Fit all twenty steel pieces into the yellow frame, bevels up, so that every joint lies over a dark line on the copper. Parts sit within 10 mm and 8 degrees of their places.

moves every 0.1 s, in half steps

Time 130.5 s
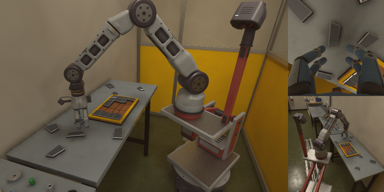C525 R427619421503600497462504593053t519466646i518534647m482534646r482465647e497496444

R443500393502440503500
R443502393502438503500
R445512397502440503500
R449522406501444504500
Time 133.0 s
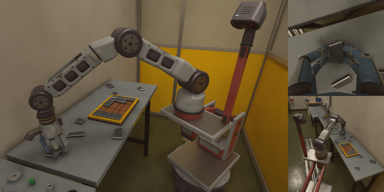C525 R409631389500600500413500550034t519475647i518524646m482528646r482471646e483522423

Rt500501500i500499500m500498500r500501500
Rt500507498i500493498m500491498r500509498
Rt500512497i500486496m500484496r500517496
Rt500515495i500481494m500479494r500521494
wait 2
R502496499
R501482502
R503464508
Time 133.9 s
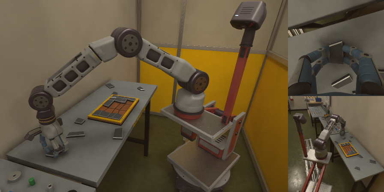C525 R409630389501600500413500550031t519476646i518524646m482527646r482473646e484522423

R508452521
R517448549501498502500
R526454579501496504500
R535468600501496504500
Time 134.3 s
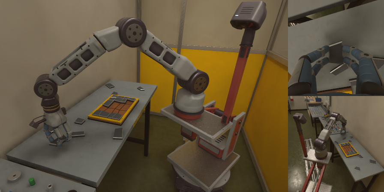C525 R411622396500600500413499549031t519476646i518524646m482527646r482473646e488511429

R539482612502496503500
R541492615502494503500
R541496615502494503500
R540498614502496503500
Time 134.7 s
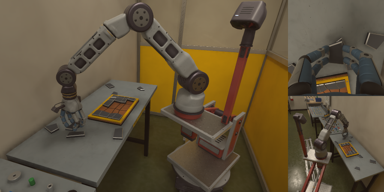C525 R420619421496600501411496545031t519476646i518524646m482527646r482473646e495499441

R540498614502496503500
R541498615502496503500
R541498615502496503500
R539498616502494503500
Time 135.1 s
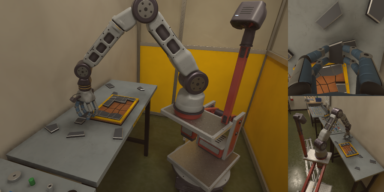C525 R429619445493600502410493543031t519476646i518524646m482527646r482473646e501492453

R541498615502494503500
R539498612504496502500
R537498603504496502500
R530498586502496503500
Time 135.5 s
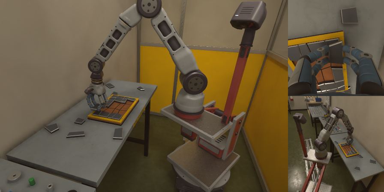C525 R437619468491600503409490539031t519476646i518524646m482527646r482473646e507487464

R524500566502498503500
R513506540
R506514520
R502518506
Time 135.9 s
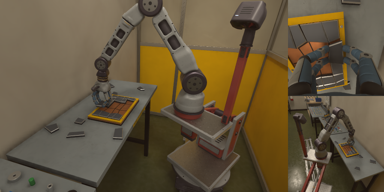C525 R440620477489599503408489538031t519476646i518524646m482527646r482473646e508486468

R501516502
R500514500
R500510500
R500506500
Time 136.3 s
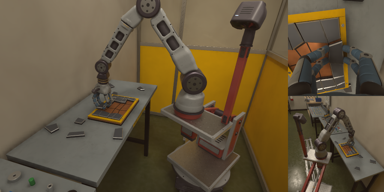C525 R440624477489599504408489539031t519476646i518524646m482527646r482473646e506488469

R500502500
hold
R500500500
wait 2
R502502499
